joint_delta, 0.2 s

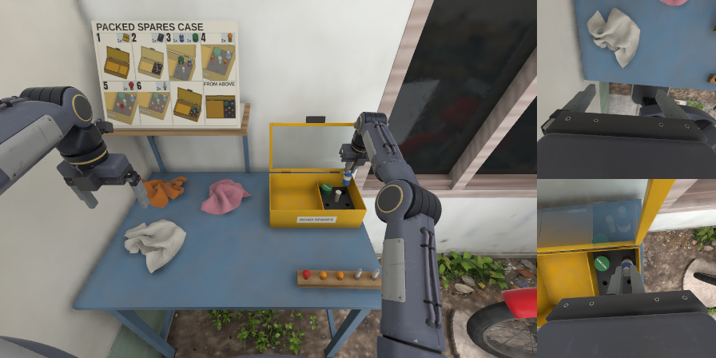R joints 6 65 8 20 -26 81 -6, 726 -308 151, 22 0 -98, 2 -100 0, 13. L joints -9 7 -15 83 -18 89 -6, 411 344 313, 0 0 -100, 1 -100 0, 110. Torso joints 475. Base. Head 0 41. Camera 58 0 696, 75 0 -66, 0 -100 0

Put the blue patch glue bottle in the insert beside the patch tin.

R505506499515500478504488 B500500500
